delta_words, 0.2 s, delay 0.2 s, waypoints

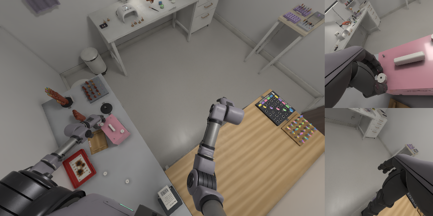R 337 737 278, 0 100 0, 38 0 93, 96, tips 15 -12 123, 26 105 124, 5 106 125, -16 106 122, -40 102 103. L -444 919 232, 0 100 -1, -37 -1 -93, 32, tips 15 -23 124, 23 -70 125, 5 -70 125, -11 -40 66, -27 -38 59. Base. Camera 1052, 0 93 36, 100 0 0

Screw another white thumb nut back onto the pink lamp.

R right 0 L right 1 away 1 ccw 45 open 1t500500500i500500500m500500500r500500499l500500500 B500500500
